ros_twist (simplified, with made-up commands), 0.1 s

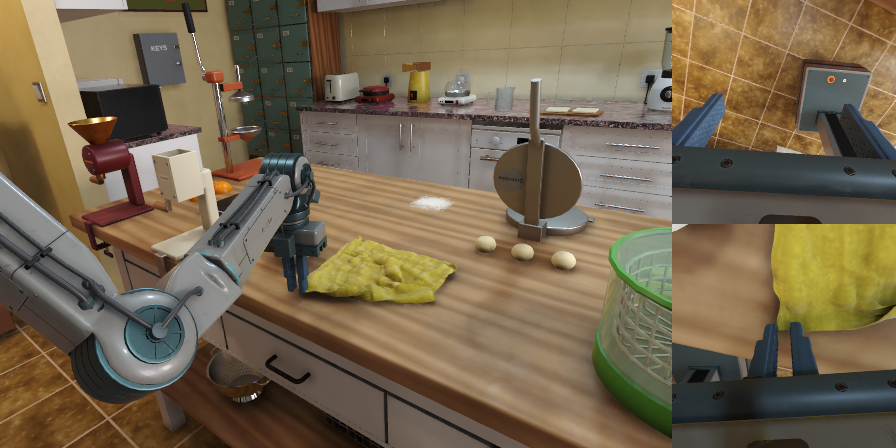R 504 -473 25, 0 0 -100, 7 -100 0, 12. L 451 378 336, 0 0 -100, 0 -100 0, 110. Camera -95 -826 427, 84 38 -38, 38 -92 -6

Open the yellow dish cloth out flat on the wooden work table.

right_twist: {linear: {x: 0.000, y: 0.000, z: 0.000}, angular: {x: 0.00, y: 0.00, z: 0.00}}
right_gripper: {position: 0.026}
left_twist: {linear: {x: 0.000, y: 0.000, z: 0.000}, angular: {x: 0.00, y: 0.00, z: 0.00}}
left_gripper: {position: 0.110}
